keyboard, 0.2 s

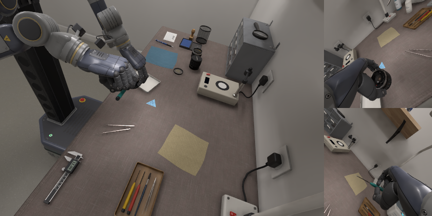R -44 352 351, 43 89 -18, 90 -44 0, 0, tips 18 35 107, 19 54 109, 7 45 64, -10 43 57, -22 42 52. L -45 497 574, -2 100 -1, -92 -1 40, 54, tips 15 -12 125, 24 -81 125, 5 -80 125, -10 -43 56, -22 -41 51. Camera 596, 12 75 65, 99 -16 0

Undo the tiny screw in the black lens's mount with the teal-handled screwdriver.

L> d14 r20 w26 k2 q1 j3 x15
